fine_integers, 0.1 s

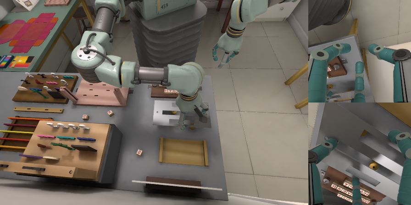R 531 -148 72, 8 13 -99, -50 -85 -15, 114, tips 0 -54 150, 64 25 147, -66 27 147. L 380 120 109, 0 0 -100, 25 97 0, 39, tips 0 27 147, 24 -13 147, -23 -14 147. Base. Camera 719 -359 640, -47 16 -87, 43 90 -7
53103,-14810,7190,-28920,7902,-659,11350,0,-5447,14975,6386,2548,14698,-6569,2698,14701,37982,12025,10885,3962,31137,3,3859,0,2741,14653,2387,-1342,14666,-2339,-1369,14674,0,0,0

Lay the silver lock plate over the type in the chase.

47962,-12857,7057,-28913,7884,-574,9925,0,-5599,14976,3642,2113,14900,-3817,2198,14902,37960,12001,10911,3960,31118,18,3815,0,2749,14652,2382,-1330,14672,-2333,-1358,14679,-7,-23,-5
